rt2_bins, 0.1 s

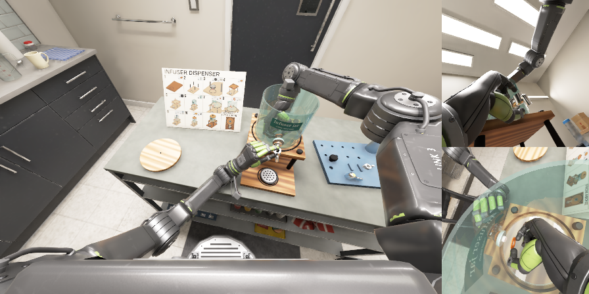R 485 -230 171, -63 -35 -69, 18 80 -57, 10, tips 17 29 106, 18 64 108, 6 44 68, -10 41 60, -22 40 54. L 415 -193 169, 27 -96 10, 12 -7 -99, 27, tips 15 -18 124, 15 -76 125, 6 -44 74, -10 -40 66, -21 -39 60. Base. Head 0 52. Camera 99 -2 599, 62 0 -78, 0 -100 0

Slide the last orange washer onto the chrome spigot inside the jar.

0 128 128 128 128 128 128 234 128 128 128 128 128 128 128 128 128 128 128 128 128 128 128 128 128 128 128 128 128 185 128 128 128 128 128 128 128 128 128 128 128 128 128 128 128 128 128 128 128 128
